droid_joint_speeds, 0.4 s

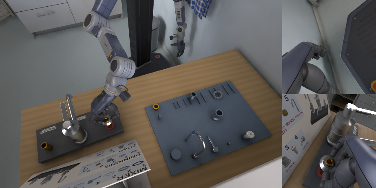R joints 63 56 -63 62 9 -79 101, 527 -608 890, 33 -8 -94, -23 -97 0, 22, tips 17 21 107, 17 72 108, 6 45 65, -10 42 58, -21 42 52. L joints -11 -20 14 39 22 -13 -23, 82 239 436, -49 0 -87, -87 0 49, 96, tips 15 12 123, 21 -106 124, 4 -106 125, -13 -107 122, -28 -104 102. Torso joints 601. Base. Camera 795 -626 1505, -41 28 -86, 57 82 0

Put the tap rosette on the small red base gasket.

[-0.03, -0.10, -0.09, -0.18, -0.06, 0.22, 0.12, 0.93, 0.000, 0.000, 0.000, 0.000, 0.000, 0.000, 0.000, 0.000, 0.000, 0.000, 0.000, 0.000, 0.000, 0.000, 0.000, -0.01, 0.01, 0.00, -0.01, 0.01, 0.01, 0.00, 0.00, 0.000, 0.000, 0.000, 0.000, 0.000, 0.000, 0.000, 0.000, 0.000, 0.000, 0.000, 0.000, 0.000, 0.000, 0.000, 0.002, 0.000, 0.000, 0.000]
